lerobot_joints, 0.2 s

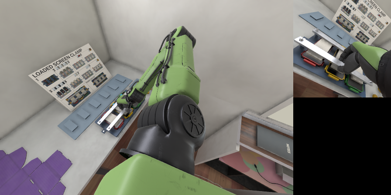R joints -55 96 126 -41 104, 349 -367 57, -1 1 -100, 99 -17 -2, 17, tips 15 31 124, 24 63 125, 6 63 126, -10 43 56. Torso joints 725. Base. Head -68 53. Camera 78 -70 672, 22 -56 -79, -93 -37 0
{"j1.pos": -54.7, "j2.pos": 95.9, "j3.pos": 125.9, "j4.pos": -41.3, "j5.pos": 103.8, "grip.pos": 18, "thumb_x.pos": 15.0, "thumb_y.pos": 31.1, "thumb_z.pos": 124.4, "index_x.pos": 23.5, "index_y.pos": 63.1, "index_z.pos": 125.5, "middle_x.pos": 6.5, "middle_y.pos": 63.2, "middle_z.pos": 125.8, "ring_x.pos": -10.3, "ring_y.pos": 42.9, "ring_z.pos": 55.7, "t1.pos": 725.1, "forward.pos": 0.0, "left.pos": 0.0, "turn_left.pos": 0.0, "pan.pos": -68.2, "tilt.pos": 52.6}

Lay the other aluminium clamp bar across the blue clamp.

{"j1.pos": -54.7, "j2.pos": 96.0, "j3.pos": 126.0, "j4.pos": -41.3, "j5.pos": 103.9, "grip.pos": 3, "thumb_x.pos": 15.5, "thumb_y.pos": 39.1, "thumb_z.pos": 121.9, "index_x.pos": 23.5, "index_y.pos": 59.1, "index_z.pos": 124.0, "middle_x.pos": 6.0, "middle_y.pos": 58.7, "middle_z.pos": 123.8, "ring_x.pos": -10.5, "ring_y.pos": 42.1, "ring_z.pos": 56.5, "t1.pos": 725.2, "forward.pos": 0.0, "left.pos": 0.0, "turn_left.pos": 0.0, "pan.pos": -68.1, "tilt.pos": 52.6}
